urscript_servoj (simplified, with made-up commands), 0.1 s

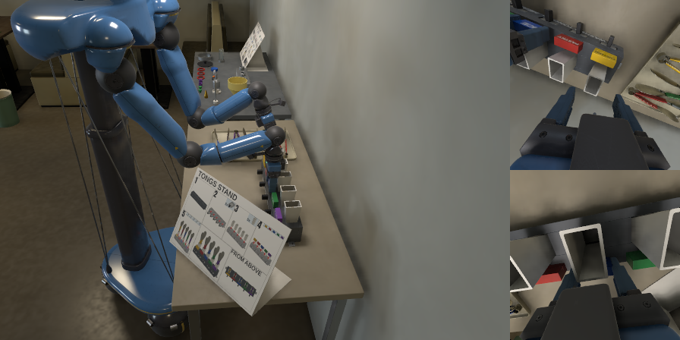R joints -20 27 79 0 -106 5, 563 -43 104, 0 0 -100, 25 -97 0, 57. L joints -8 14 116 0 -108 -149, 545 150 201, 35 -4 -93, -35 92 -18, 71. Torso joints 717. Base. Camera 623 -1194 992, -9 81 -58, 99 14 4
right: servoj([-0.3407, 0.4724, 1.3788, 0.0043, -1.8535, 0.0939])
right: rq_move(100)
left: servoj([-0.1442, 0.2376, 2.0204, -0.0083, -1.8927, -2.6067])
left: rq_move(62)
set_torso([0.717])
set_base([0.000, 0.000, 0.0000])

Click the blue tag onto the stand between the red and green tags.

right: servoj([-0.3408, 0.4685, 1.3643, 0.0044, -1.8354, 0.0940])
right: rq_move(126)
set_base([0.000, 0.000, -0.0004])
